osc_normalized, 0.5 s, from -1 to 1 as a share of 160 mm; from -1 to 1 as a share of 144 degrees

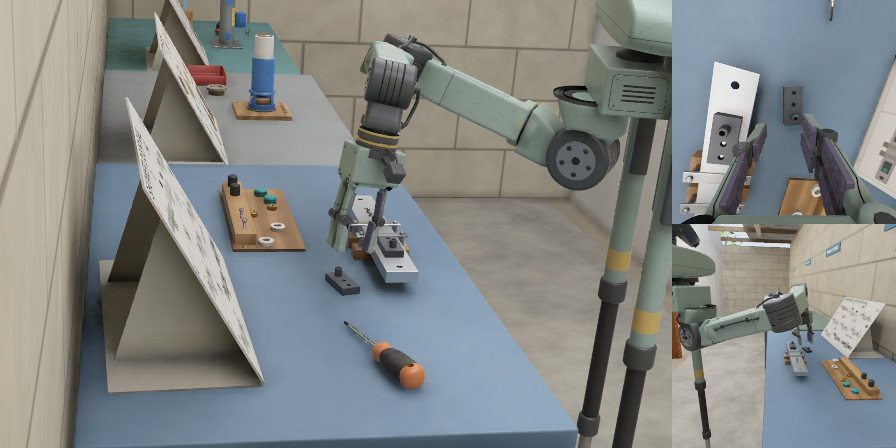R 608 295 67, 15 13 -98, 86 47 19, 44. Base. Camera 572 1896 681, 4 -94 -35, -100 -6 7

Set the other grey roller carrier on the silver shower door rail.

[0.064, 0.178, -0.203, -0.045, 0.050, -0.004, 0.27, 0.000, 0.000, 0.000]
